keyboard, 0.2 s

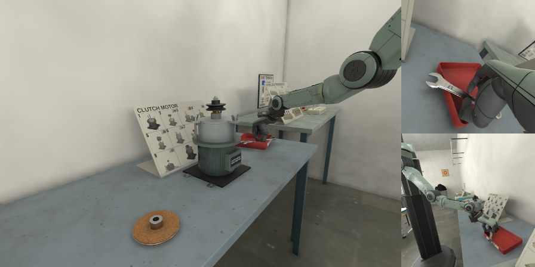R 307 301 997, -7 99 8, -21 -9 97, 7, tips 22 35 129, 24 70 132, 8 54 76, -14 52 68. Base. Camera 337, -1 24 97, 100 4 0

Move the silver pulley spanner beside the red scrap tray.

> r7 z9 thumb 0 -5 0 index -1 9 -1 middle 0 -2 7 ring 0 -1 5
